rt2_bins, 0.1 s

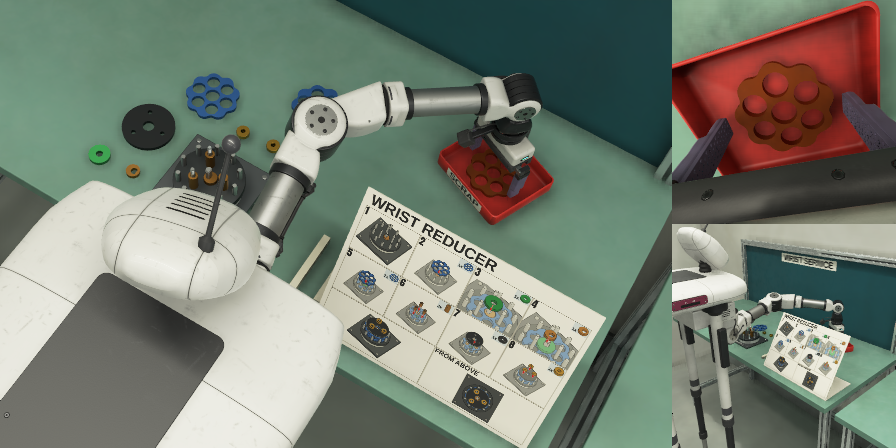R 853 -208 34, -1 -1 -100, 46 89 -1, 110. Base. Camera -302 -385 1791, 44 18 -88, 50 -86 7

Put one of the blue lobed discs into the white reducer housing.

0 126 142 139 127 127 98 0 128 128 128
